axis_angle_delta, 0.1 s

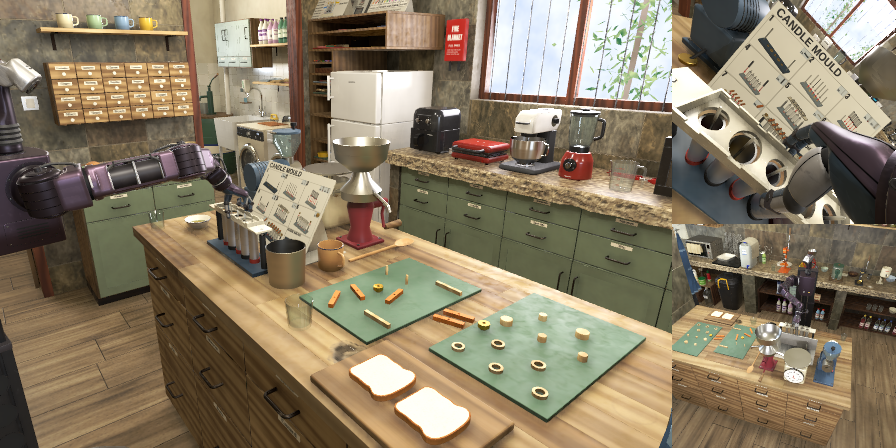R 639 -50 1055, -1 0 -100, 99 -16 -1, 52, tips 13 7 105, 20 72 105, 5 72 105, -9 36 47, -18 35 42. Base. Camera -213 -1312 1537, 68 65 -33, 69 -73 -1

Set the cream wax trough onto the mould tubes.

position: -0.1 0.0 -0.5; rotation: -0.03 -0.99 0.11 0.1; gripper: 3.7; thumb: 0.2 3.7 -1.0; index: -0.1 -1.9 -0.3; middle: -0.1 -1.9 -0.5; ring: 0.0 -0.1 0.0; little: 0.0 0.0 0.0
base: 0.0 0.0 0.0
